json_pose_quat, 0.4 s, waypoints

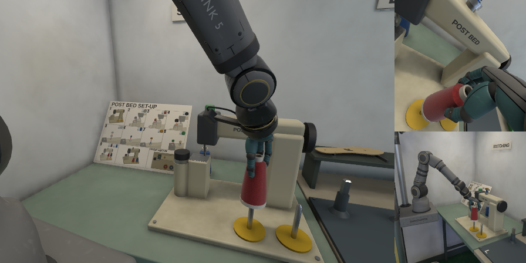R 424 -228 182, 0 0 -100, 93 -37 0, 37, tips 12 14 104, 20 64 106, 6 63 105. Base. Camera 33 -222 367, 91 32 -27, 34 -94 2
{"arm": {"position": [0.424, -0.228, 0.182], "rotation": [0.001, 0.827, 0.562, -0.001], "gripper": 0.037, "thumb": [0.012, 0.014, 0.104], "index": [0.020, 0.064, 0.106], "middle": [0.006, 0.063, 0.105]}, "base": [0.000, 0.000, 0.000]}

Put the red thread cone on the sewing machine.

{"arm": {"position": [0.424, -0.228, 0.126], "gripper": 0.022, "thumb": [0.013, 0.035, 0.100], "index": [0.019, 0.052, 0.103], "middle": [0.005, 0.053, 0.102]}}
